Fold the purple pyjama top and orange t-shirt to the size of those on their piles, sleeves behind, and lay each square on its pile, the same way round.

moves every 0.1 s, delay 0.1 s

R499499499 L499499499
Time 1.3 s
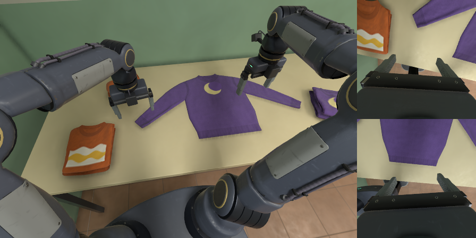C553 R569601362500600500594500533110e567533284 L460614345500600500594500533110e435536274 E481553

E490499
E465496
E431491
R500499498 E400488
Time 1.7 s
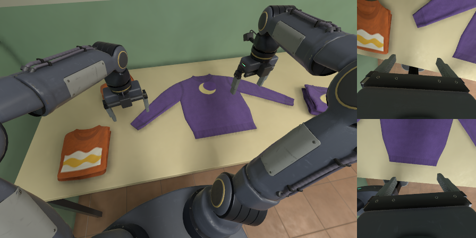C552 R546602371500600500588500548110e558533294 L442614337500600500588500548110e429536262 E471552

E385486
E389487
E413489
E447493
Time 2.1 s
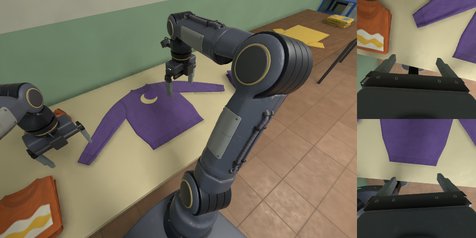C549 R483603377500600500559500581110e526534312 L403615302500600500559500581110e423537228 E446549

hold
hold
hold
hold
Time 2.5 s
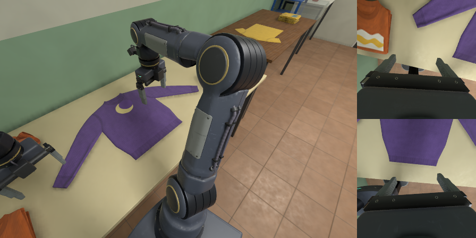C549 R475603376500600500554500584110e522534314 L399615296500600500554500584110e423537224 E443549

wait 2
B500499500
B500493498
L501500499 B500483494
B500471490
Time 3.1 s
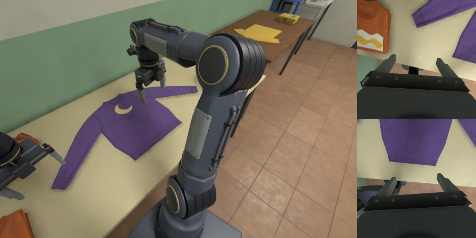C549 R475602376500600500554500584110e522534315 L400616297500600500554500584110e424537225 E443549

B500460487
B500451485
B500445482
B499440480
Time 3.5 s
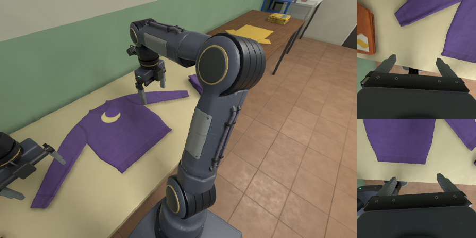C549 R475603376500600500554500584110e522534314 L400616296500600500554500584110e424537224 E443549

B499435479
B499431478
B499431477
B499433478
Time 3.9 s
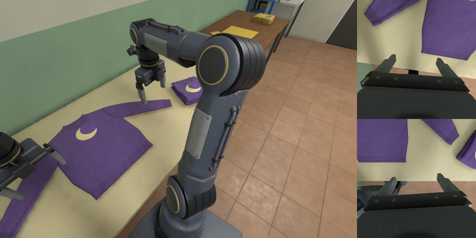C549 R475603376500600500554500584110e519534311 L400616296500600500554500584110e422537220 E443549

B499436479
B500440481
L500499498 B500448483
B500457486
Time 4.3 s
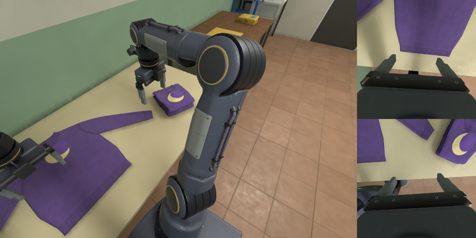C549 R475603376500600499554501584110e521534313 L399615296500600499554500584110e423537223 E443549

B500465488
B500475492
B500487496
hold
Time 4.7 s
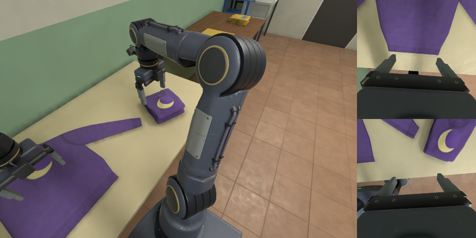C549 R475603376500600499554500584110e521534313 L399615296500600499554500584110e423537223 E443549

hold
hold
hold
hold
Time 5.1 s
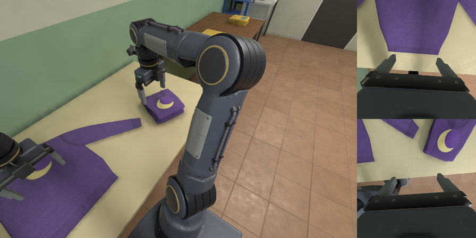C549 R475603376500600500554500584110e522534314 L400616296500600500554500584110e423537224 E443549

hold
hold
E502500
E517502
E544505
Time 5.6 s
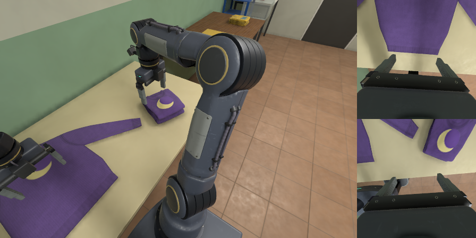C549 R480603377500600500557500582110e524534313 L402615300500600500557500582110e423537227 E444549

E579508
E610511
E632513
E639514
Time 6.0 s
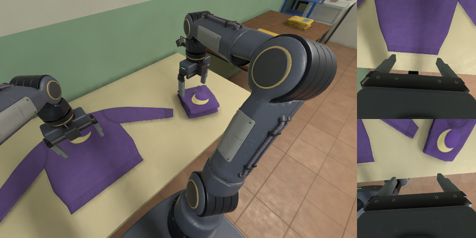C551 R535602374500600500583500555110e552534299 L434615331500600500583500555110e427536256 E466551

E634513
E615511
E583508
hold
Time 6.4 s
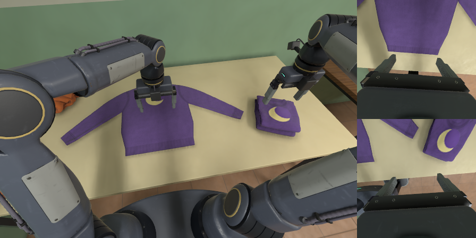C554 R603601336500600500600500504110e579533262 L494614352500600500600500504110e449536291 E497554

hold
hold
hold
hold
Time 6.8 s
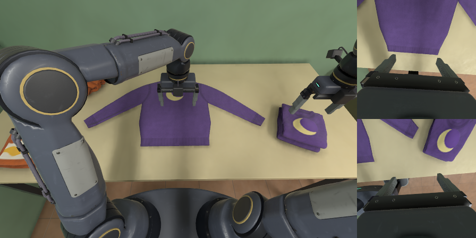C554 R607601332500600500600500500110e580533259 L499614352500600500600500500110e452535293 E500554

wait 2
R490499506501500500500 L495500503501500500500
R479500514502500500494 L489500509502500500494
R467501523503500500500 L483500515503500500500
R460501529503500500490 L479500520503500500490
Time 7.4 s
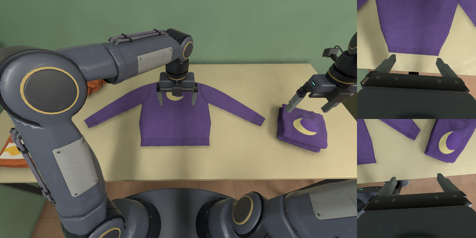C554 R602601336500600501600500500110e580533261 L497614355500600502600500500109e450536294 E500554

R457502532503500500500 L478501521503500500500
R457503533504500500496 L478503522504500500496
R460505531504500500500 L479503521504500500500
R461506530504500500496 L480503521504500500496
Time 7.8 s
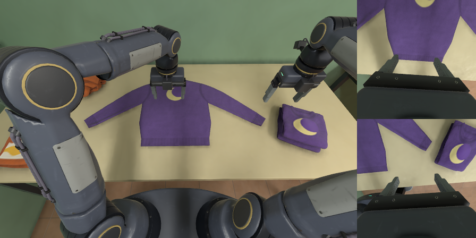C554 R583603351500600507600500500096e582535269 L487615365500600507600500500096e448537296 E500554

R462507530504500500500 L481504521504500500500
R463508531504500500496 L481505522504500500495
R466509530504500500500 L482506522504500500500
R467510530504500500495 L483506522504500500496
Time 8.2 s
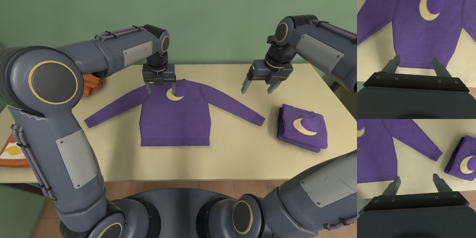C554 R569606363500599511600500500088e581537281 L480617374500599512600500500087e446539299 E500554

R469511529504500501500 L484507521504500500500
R470512528504499500496 L485507521504500500496
R472512528504500500500 L486508522504500500500
R473513529505500500496 L486509522504500500496
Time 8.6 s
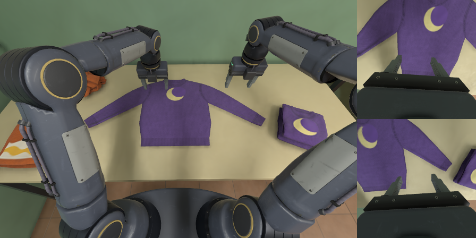C554 R555612377500599517600500500079e578541293 L473621384500598518600500499079e446542304 E500554

R475515528504500500500 L487509522504500500500
R476515527504500500496 L488509522504500500496
R477515528504500500500 L489510522504500500500
R479516528504500500496 L489511522504500500496
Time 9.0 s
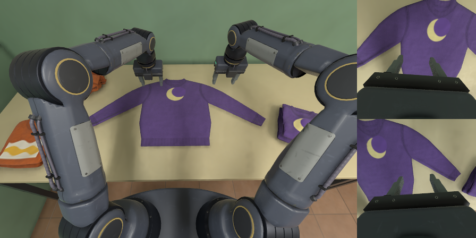C554 R545619390500598522600500500071e573547304 L468625394500597523600500500071e445546309 E500554

R481517527504500500500 L490512522504500500500
R483517526504500500496 L492512522504500500496
R484518527505500500500 L493512523504500500500
R487518527504500500496 L493512523504500500496
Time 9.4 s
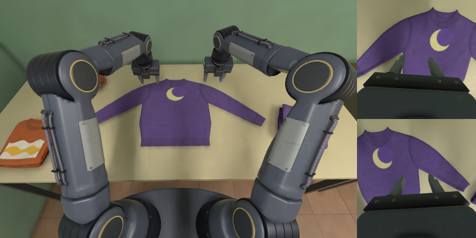C554 R538626400500596527600500499063e567553314 L465630403500596527600500500063e445551315 E500554

R488518526504500500500e491522522 L494513522504500500500
R490519525504500500496e492523521 L495514522504500500496
R492519525504500501500e490523519 L496515522504500500500
R494519525504500500496 L497514522504500500496
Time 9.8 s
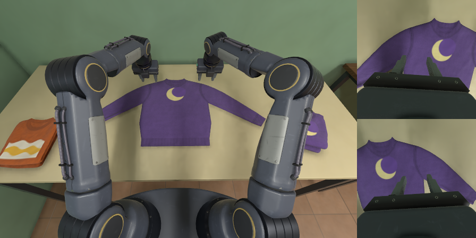C555 R534634411500595532600500499055e562562323 L462636413500595532600500500055e446558321 E500554

R495520525504500500500 L497514522504500500500
R497521526504499500500 L498516523504500500500
R499522525503500500500 L499519523
R500524524502500500500 L500522523
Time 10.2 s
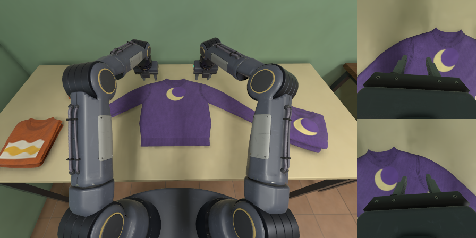C555 R532643423500593536600500500051e558573330 L462643423500593537600500499051e448568328 E500554

R500529523 L500528522
R500532522 L500532522
R500527517 L499528518
R500520512 L500520512
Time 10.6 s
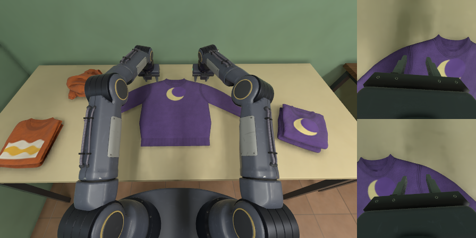C555 R532657433500593537600500500051e552589336 L462657433500593537600500499051e450585335 E500554

R500509506 L500510505
hold
hold
hold
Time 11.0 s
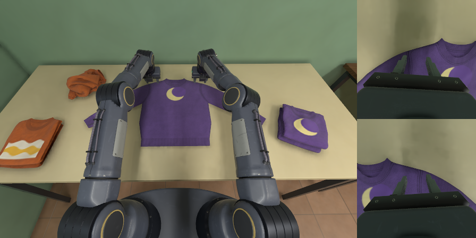C555 R532659435500593537600500500051e550593337 L462659435500593537600500499051e451589336 E500554

hold
L500499499
R500499497
hold
R501498498
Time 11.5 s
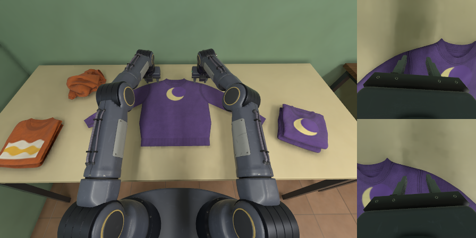C555 R532659435500593537600500500051e550593337 L462659435500593537600500499051e451589337 E500554

hold
R500499498
hold
R500500498 L500500499
R499502499 L498502499
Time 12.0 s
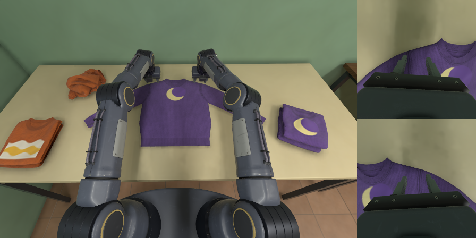C555 R532659435500593537600500500051e550593337 L462659435500593537600500499051e451589337 E500554

R498504500 L497503500
R497505500 L497504500501499499500
R498504500 L497504500
R498504500 L496504500
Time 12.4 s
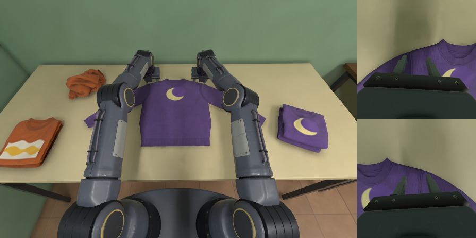C555 R531661435500593537600500500051e549595338 L461661436500593538600500500051e450591337 E500554

R499505500 L497504500
R499505499 L498504499
R500504499 L499504499
R500505498 L500505498
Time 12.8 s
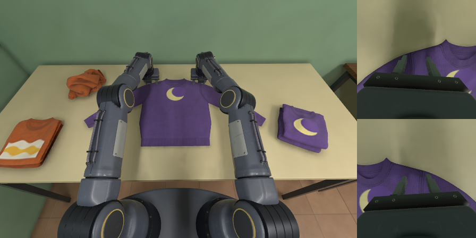C555 R530663436500593537600500500051e548598338 L460663436500593538600499500051e450593337 E500554

R500506498 L500505498
R500505498 L500505498
R500504498 L500505499
R500504498 L500505499
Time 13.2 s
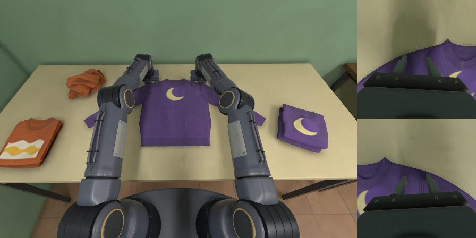C555 R530666436500593537600500500051e548599338 L459666436500593538600499500051e450594338 E500554

R500505498501500500497 L500504498
R500499498500500500500 L500499498500500500497
L500499498500500500496
R500500498500500500509 L500500499500500500509
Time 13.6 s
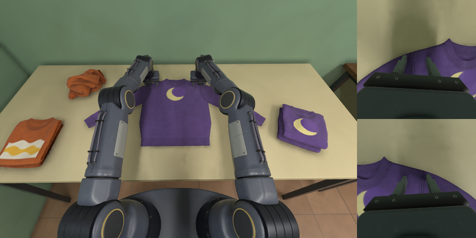C555 R530667436500593537600500500051e547599339 L459667437500593538600500500051e450594338 E500554

R500499498
hold
L500499498
hold
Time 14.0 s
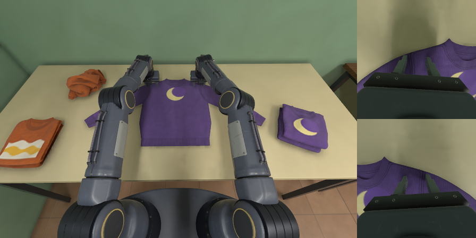C555 R530667436500593538600500500050e548599338 L459667437500593538600500500050e450594338 E500554

hold
R501500498 L500500499
R501501499 L500502499
L500503500
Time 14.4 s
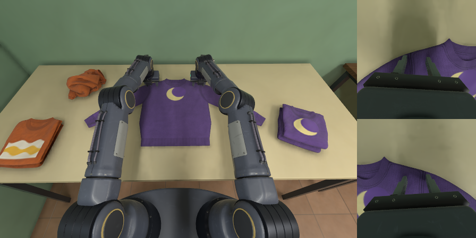C554 R530667436500593538600500500050e548599338 L459667437500592538600500500050e450595338 E500554

R500502499 L500504500
hold
R500502499500500500492 L500503498500500500492
R499503499 L501504498
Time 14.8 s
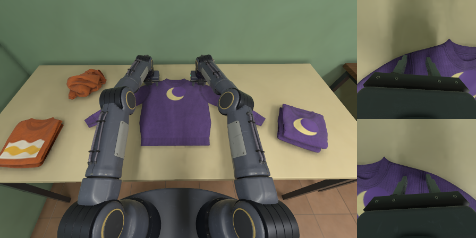C554 R530667437500593538600500500050e547600339 L459667437500592538600500500050e450595338 E500554

R497503499500500500490 L502504498499500500490
R496503498 L503504498
R496503498 L504504498
R497503498499500500490 L504504498500500500490
